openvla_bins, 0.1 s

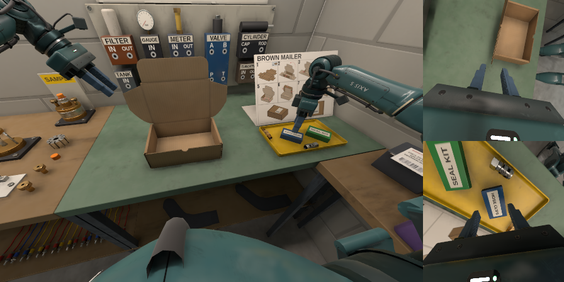R 336 -64 558, 1 74 67, -50 59 -64, 61. L -314 -161 437, 52 54 67, 21 68 -70, 34. Base. Head -13 42. Camera 396, 0 -74 -67

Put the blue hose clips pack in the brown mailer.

127 136 135 128 129 129 140 128 128 128 128 128 128 78 128 128 128 128 128
